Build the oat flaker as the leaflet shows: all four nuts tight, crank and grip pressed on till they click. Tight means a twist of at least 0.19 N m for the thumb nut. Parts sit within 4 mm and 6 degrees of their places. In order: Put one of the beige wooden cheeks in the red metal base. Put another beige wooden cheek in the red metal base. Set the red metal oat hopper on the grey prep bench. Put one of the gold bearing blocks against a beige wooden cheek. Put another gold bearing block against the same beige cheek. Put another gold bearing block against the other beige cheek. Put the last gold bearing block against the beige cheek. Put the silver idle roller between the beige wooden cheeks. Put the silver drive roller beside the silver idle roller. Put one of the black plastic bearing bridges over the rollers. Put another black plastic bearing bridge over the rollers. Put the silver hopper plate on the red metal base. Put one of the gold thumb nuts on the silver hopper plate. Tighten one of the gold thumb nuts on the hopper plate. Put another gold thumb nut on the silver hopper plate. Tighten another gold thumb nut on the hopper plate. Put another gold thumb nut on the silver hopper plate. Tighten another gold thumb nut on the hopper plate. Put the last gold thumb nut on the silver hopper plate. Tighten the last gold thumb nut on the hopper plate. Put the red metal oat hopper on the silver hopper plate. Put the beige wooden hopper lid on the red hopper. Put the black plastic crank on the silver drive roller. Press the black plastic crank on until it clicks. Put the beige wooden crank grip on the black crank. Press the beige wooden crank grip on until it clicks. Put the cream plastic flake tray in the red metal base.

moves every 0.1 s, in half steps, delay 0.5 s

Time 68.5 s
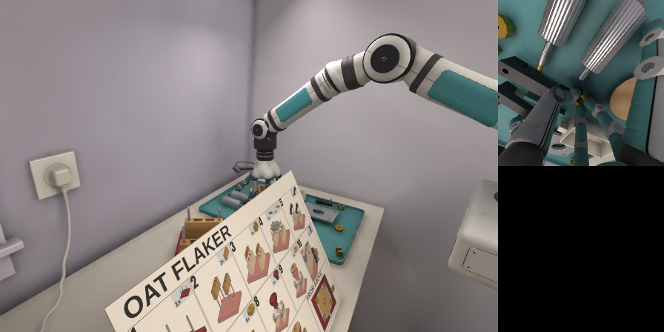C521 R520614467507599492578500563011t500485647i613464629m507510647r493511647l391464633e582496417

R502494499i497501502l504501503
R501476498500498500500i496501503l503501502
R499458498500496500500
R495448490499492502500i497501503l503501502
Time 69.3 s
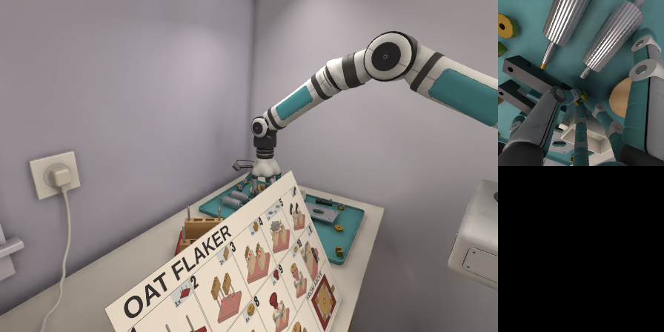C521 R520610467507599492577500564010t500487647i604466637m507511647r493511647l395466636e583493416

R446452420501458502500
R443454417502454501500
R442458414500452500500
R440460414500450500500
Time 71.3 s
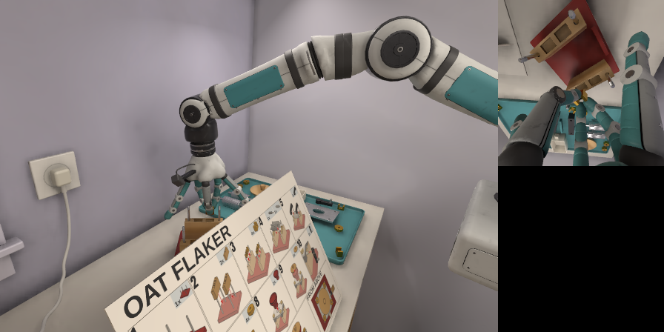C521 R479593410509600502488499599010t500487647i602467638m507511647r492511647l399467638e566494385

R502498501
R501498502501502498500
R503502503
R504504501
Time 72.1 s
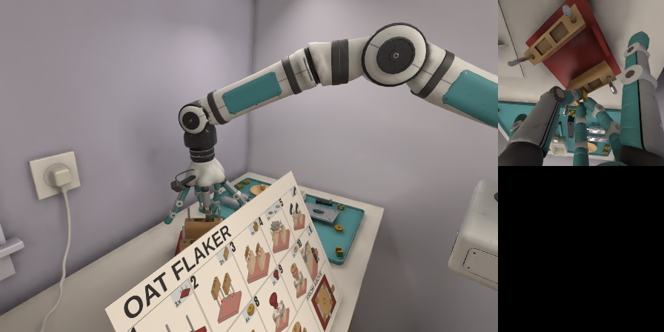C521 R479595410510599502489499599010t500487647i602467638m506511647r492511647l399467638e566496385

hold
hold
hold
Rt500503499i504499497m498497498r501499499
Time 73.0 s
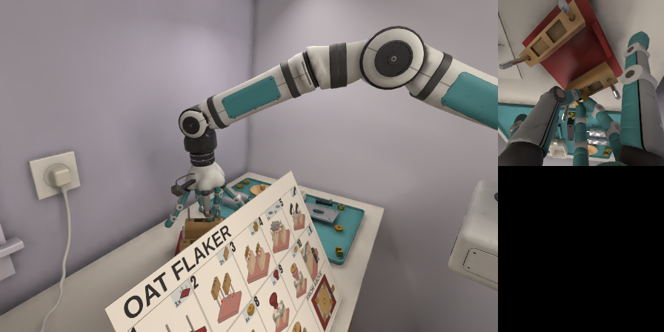C521 R479597410510600502488499599009t500487647i602467638m506510647r492511647l399467638e565496385

Rt500497500m503504501r498503500
Rt500495500i503499498m505507501r498504500l496499498
Ri507498495m506507501r498503500l493498495
Rt500499500i506499495l492498494
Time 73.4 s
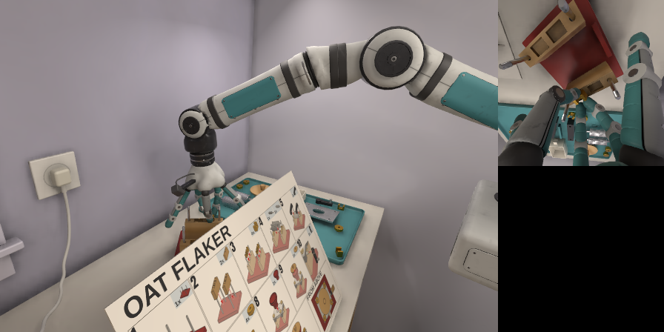C521 R479597410510599502488499599011t500485647i602467638m506510647r491511647l399467638e565497385

Ri506498495m501500500
Ri506498495l493498494
Rl496499497
Rl496499496
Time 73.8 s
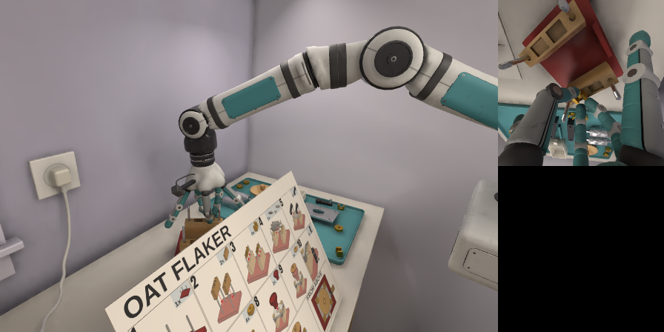C521 R479597410510599502488499599021t500481647i604466637m510515647r489514647l394465635e565497385

Ri501500499l498499498
R502494501
R500474500
R500452500501502502500i502499498
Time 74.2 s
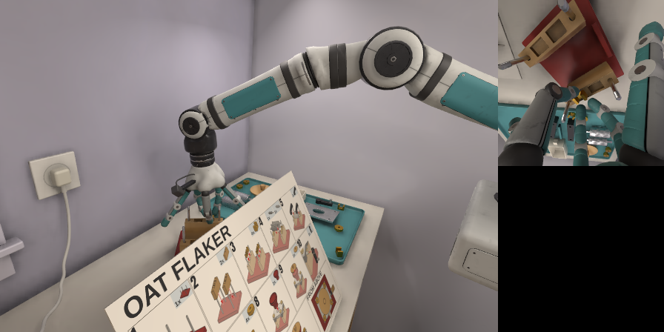C521 R479597410510599502488499599022t500482647i612464630m511516647r489515647l389464631e565497385

R511430505503514505500
R528424512502528507500
R553442526502546509500i501500499
R572472538501558511500
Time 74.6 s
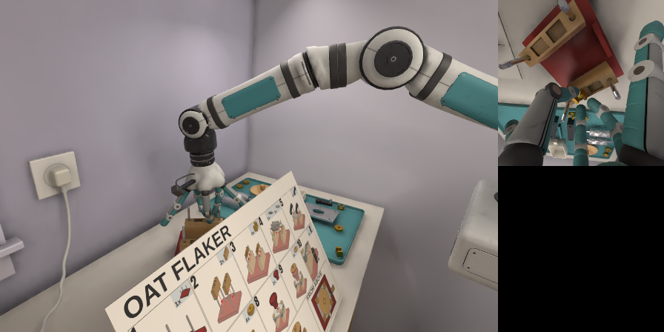C521 R479595410510599502488499599021t500482647i611464631m511515647r489515647l387463629e565496385

R578492539500564513500
R573498536500564515500i502500498
R568500530498564514500i502499498
R564500529496564513500
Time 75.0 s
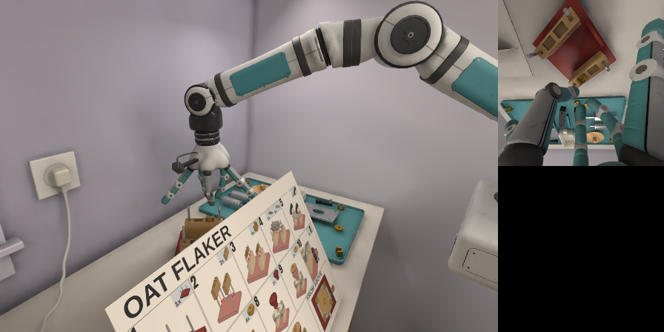C521 R486581414505600502514497599021t500482647i612463630m511515647r489515647l387463629e573483385

R562502531496564513500
R560504530494564513500
R559504528492562514500
R557504527490562514500
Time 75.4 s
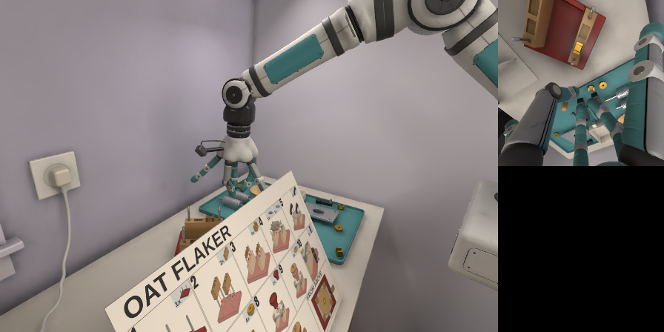C521 R499581421496600502554501584021t500482647i611464631m511515647r489515647l387463629e586470388

R557504527488564513500
R555506526488564513500
R555506526486562513500
R557506525484560512500
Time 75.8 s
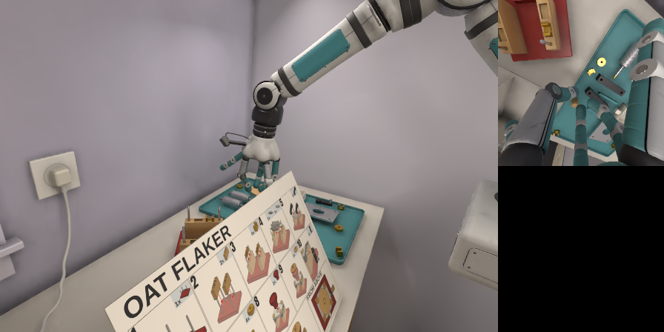C521 R511582427486599501586511550021t500482647i613463629m511515647r489515647l387463629e596462389

R557506527482560511500
R557506527482562513500
R559508528480560513500
R561508528480560513500
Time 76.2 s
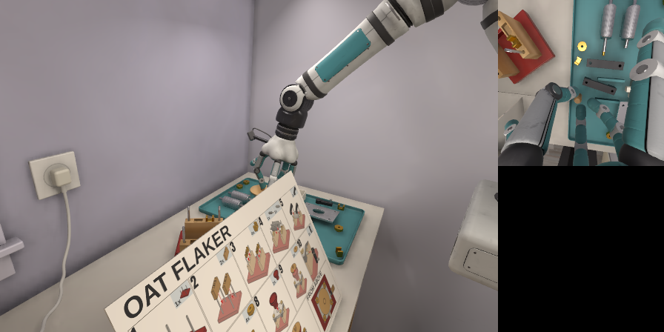C521 R524584434476597500597524498021t500482647i613463629m511515647r489515647l387463629e604458390

R562512531478560512500
R564514531476558512500
R568516532474558511500
R572520533473558513500
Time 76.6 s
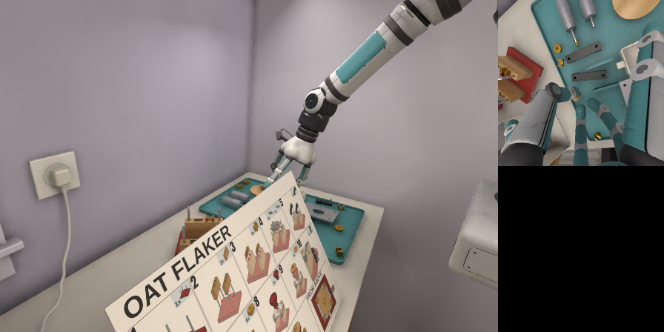C521 R536586439466594499583529452021t500482647i613463629m511515647r489515647l387463629e611455392

R572534533474554511500
R564546531474546509500
R540548520483530508500
R517540507493516504500
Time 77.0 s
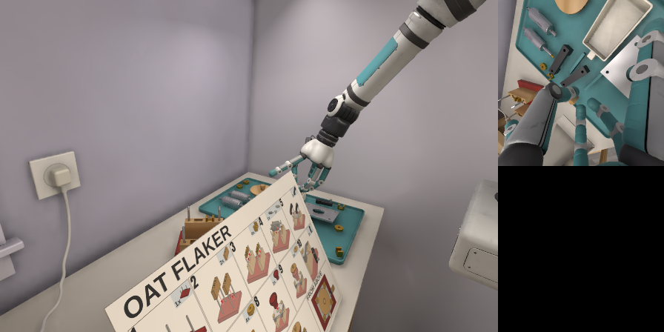C521 R549589446458591499550523416021t500482647i613463629m511515647r489515647l387463629e617454396

R504522499
hold
hold
hold
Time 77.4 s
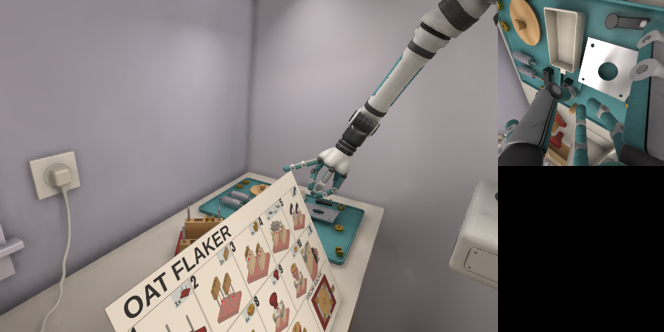C521 R560598452451587498523511403021t500482647i613463629m511515647r489515647l387463629e619457405

hold
hold
R501500498
R499500498
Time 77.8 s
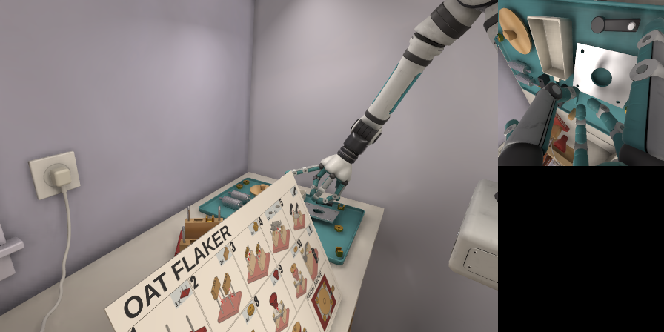C521 R560600452451587499521510403021t500482647i613463629m511515647r489515647l387463629e618459407

hold
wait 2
R502510499
R501522498
R501524498
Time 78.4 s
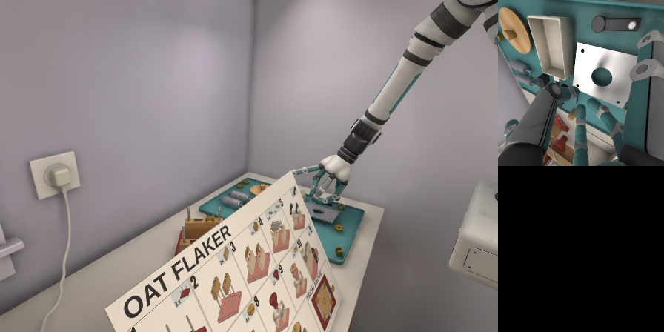C521 R559600451451587499521511403021t500482647i613463629m511515647r489515647l387463629e618459407

R501518498
R502510499
R503504497
R509498492
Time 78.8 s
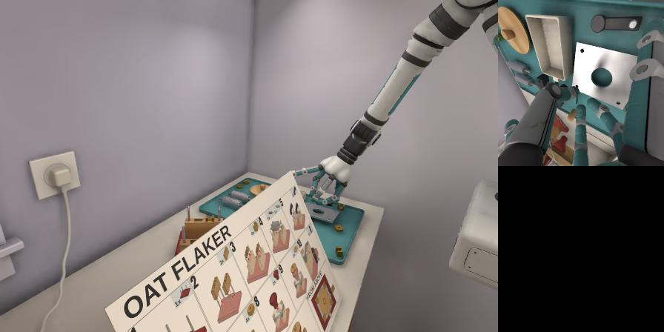C521 R559604451451587499522510403021t500482647i613463629m511515647r489515647l387463629e617460408

R513498485
R518498482
R518498482i501500499
R518498482i500501500
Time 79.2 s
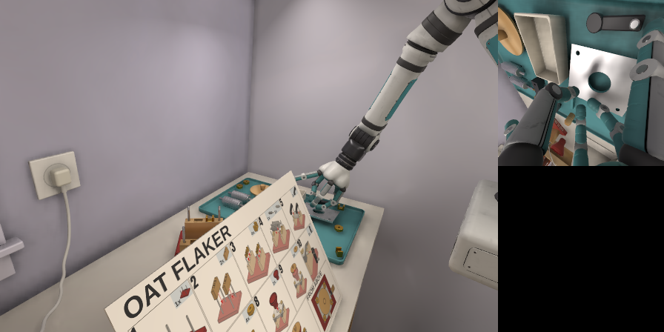C521 R559606451451587499521510403021t500482647i613463629m511515647r489515647l387463629e616462410

R515498484
Ri501500499
R503498497i503499497
R500490500
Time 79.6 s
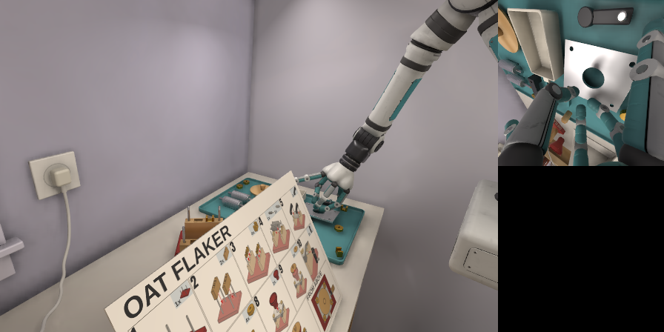C521 R562606448451587499521511403021t500482647i613463629m511515647r489515647l387463629e617460409

R499480502
R499474504i502499498
R496476505
R497486503
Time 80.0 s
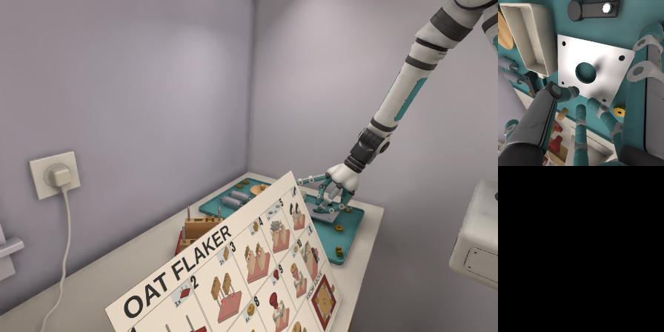C521 R564605446451587499521511403021t500482647i611464631m511515647r489515647l387463629e618459408

hold
hold
hold
R502490499506488502500
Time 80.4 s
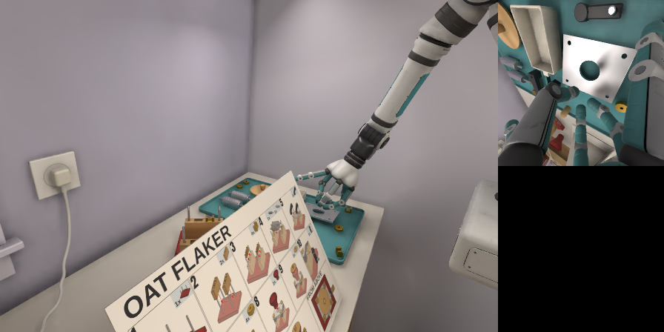C521 R563601447451587499521511403021t500482647i613464629m511515647r489515647l387463629e620457405

R504480499513476500500i499500500
R506478502521462498500
R508480502528450498500
R512482503532444497500i504499497
R513484504532442497500i504499496
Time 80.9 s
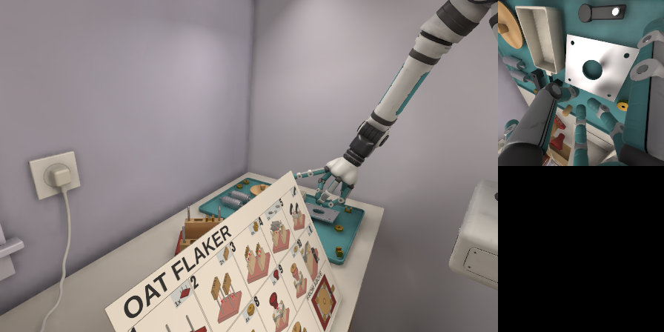C521 R563601447451587499522511403021t500482647i613463629m511515647r489515647l387463629e620457405

R515490504530440496500
R517494505531440494500i501500499
R517496505531440494500
R517496505529440494500
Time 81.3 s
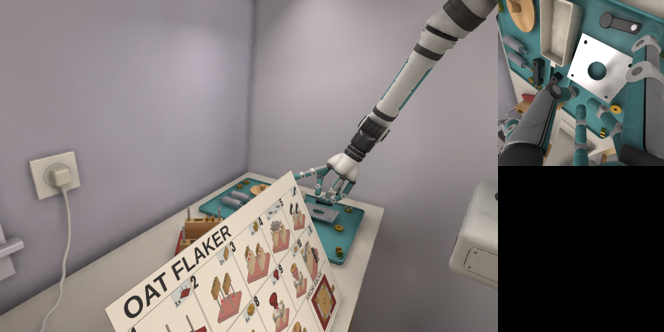C521 R564596447453588499551526418021t500482647i609465633m511515647r489515647l387463629e622455401

R515496506527440493500
R515498506527440493500
R515498504527440493500
R515498504526440495500
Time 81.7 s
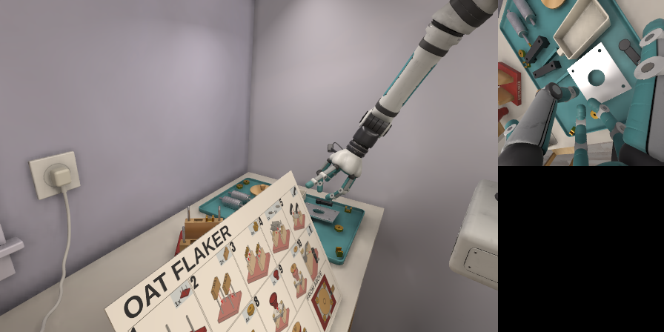C521 R568595448457590499583540462021t500482647i613464629m511515647r489515647l387463629e623454400

R513498504524438495500
R513500504525438493500
R513500504523438492500
R513500504523438492500
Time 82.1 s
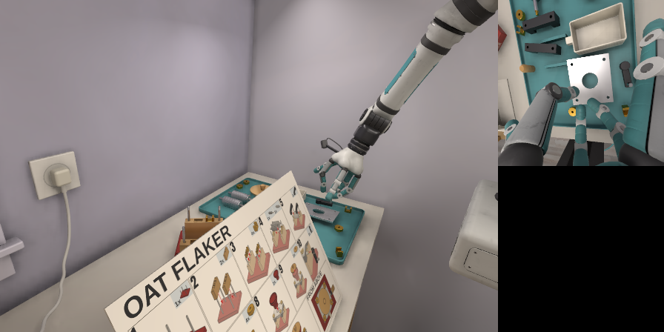C521 R571595450462592500592538510021t500482647i613464629m511515647r489515647l387463629e624453399

R513500504523438492500
R512500501523438494500
R512500503521436494500
R513500504521436492500
